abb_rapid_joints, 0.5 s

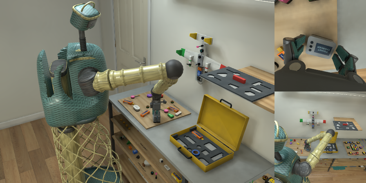R joints 106 20 44 120 -97 -48 105, 557 -23 44, 1 0 -100, -15 -99 0, 94. Torso joints 791. Base. Camera 81 -1703 1188, 17 87 -46, 98 -20 -2
MoveAbsJ [106.2,20.2,43.9,119.8,-97.1,-47.8,104.6], vmax, fine, tool0;
g_MoveTo 93.6;
Set_torso [790.9];
Set_base [0.0,0.0,0.0];

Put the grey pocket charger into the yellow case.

MoveAbsJ [106.1,20.3,43.8,119.7,-97.1,-47.7,104.5], vmax, fine, tool0;
g_MoveTo 67.8;
Set_base [-0.1,0.0,0.0];
